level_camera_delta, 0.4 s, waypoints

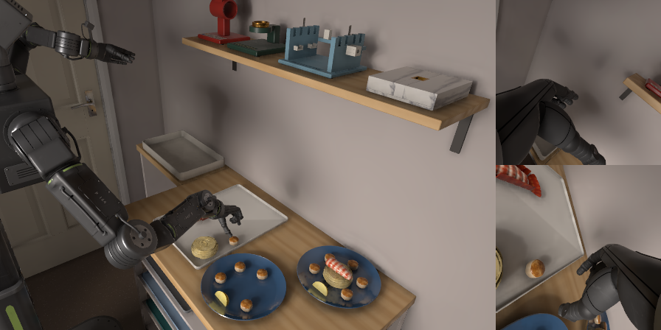R -26 798 966, 41 91 -11, 44 -8 90, 33, tips 13 8 105, 12 70 105, 5 37 62, -8 34 55, -18 33 50. L -410 298 1287, 93 36 8, 13 -11 -99, 81, tips 13 10 103, 18 -89 104, 3 -89 105, -11 -90 102, -24 -88 86. Base. Camera 903, 1 49 87, 100 -3 0

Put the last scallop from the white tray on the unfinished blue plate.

R466518550500507500499t500500500i500500500m500500499r500500500l499500500 L500500500500500500500 B500500500
